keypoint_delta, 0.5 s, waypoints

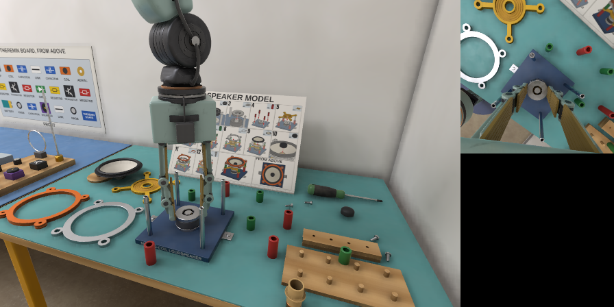R -90 314 485, 0 100 0, 98 0 22, 57. Camera 375, 1 36 93, 100 -2 0

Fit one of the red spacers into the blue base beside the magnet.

R500499500489500497511500502
